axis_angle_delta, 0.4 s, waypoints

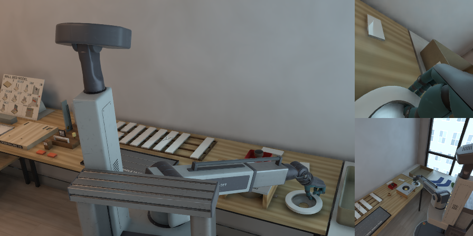R 564 -536 32, 5 -6 -100, 69 -72 7, 24, tips 14 33 124, 24 71 124, 6 72 124, -9 31 78, -18 32 71. Base. Camera -1056 -376 1196, 87 25 -43, 25 -97 -6

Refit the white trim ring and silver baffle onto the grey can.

position: 0.0 -0.1 -0.2; rotation: -0.74 -0.67 -0.05 0.2; gripper: 0.6; thumb: 0.4 2.6 -1.1; index: -0.1 -1.5 -0.3; middle: 0.0 -1.3 -0.4; ring: 0.0 -0.1 -0.4; little: 0.1 -0.1 -0.3
base: 0.1 0.0 0.0
